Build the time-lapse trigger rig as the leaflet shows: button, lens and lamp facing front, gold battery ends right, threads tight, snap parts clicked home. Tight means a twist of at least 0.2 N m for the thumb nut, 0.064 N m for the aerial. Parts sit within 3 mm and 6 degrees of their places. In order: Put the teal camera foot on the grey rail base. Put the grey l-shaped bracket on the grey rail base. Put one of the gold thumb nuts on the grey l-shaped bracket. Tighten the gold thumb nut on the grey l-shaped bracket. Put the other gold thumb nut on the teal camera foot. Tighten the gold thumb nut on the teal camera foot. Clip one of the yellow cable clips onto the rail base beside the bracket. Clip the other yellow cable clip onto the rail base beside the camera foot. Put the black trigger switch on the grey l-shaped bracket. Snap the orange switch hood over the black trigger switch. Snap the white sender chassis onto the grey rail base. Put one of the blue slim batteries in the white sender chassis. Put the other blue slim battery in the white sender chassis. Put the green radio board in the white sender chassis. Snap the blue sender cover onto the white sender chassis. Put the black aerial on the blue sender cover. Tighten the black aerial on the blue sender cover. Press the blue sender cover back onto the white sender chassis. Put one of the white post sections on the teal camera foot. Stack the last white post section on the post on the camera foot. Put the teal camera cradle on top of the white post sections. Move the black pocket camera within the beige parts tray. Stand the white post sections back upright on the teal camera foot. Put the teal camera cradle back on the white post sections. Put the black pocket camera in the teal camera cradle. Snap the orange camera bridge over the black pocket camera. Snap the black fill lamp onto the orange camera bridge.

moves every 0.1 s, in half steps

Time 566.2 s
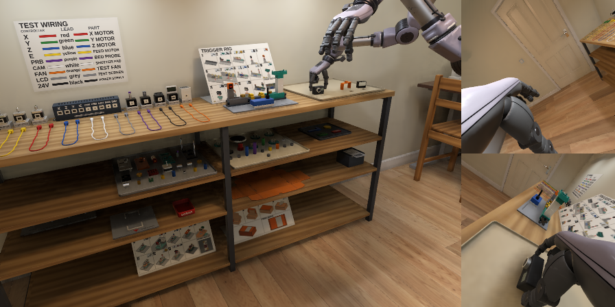C523 R612591666500600500403500475049t515503624i524590626m505543574r489540566l473538560e700524631 L570528473483597481578525557096t515512623i526395624m505394625r484394622l460398603e654532456

hold
hold
hold
R498500499
hold
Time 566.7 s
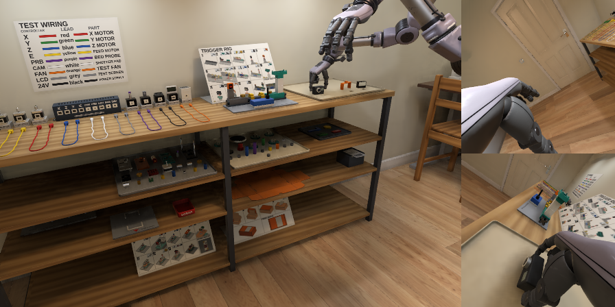C523 R612591666500600500403500475049t515503624i524590626m505543574r489540566l473538560e700524630 L570528473483597481578525557096t515512623i526395624m505394625r484394622l460398603e654532456

hold
hold
R500498500500502500500t500504500i500499499
R500498500500504500500t500507500i500496499
R500500500500504500500t500510500i499493500
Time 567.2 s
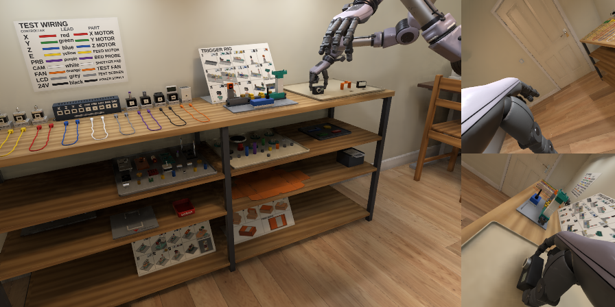C523 R612591666500600500403500477043t515507624i524587625m505543574r489540566l473538560e700524630 L570528473483597481578525557096t515512623i526395624m505394625r484394622l460398603e654532456

Rt500511500i499491500
Rt500510500i499489500
Rt500501500i500497500
Rt501511499i499488499m500500498r500500498l500500498
R500496500t502522496i498477496m500500497r500500497
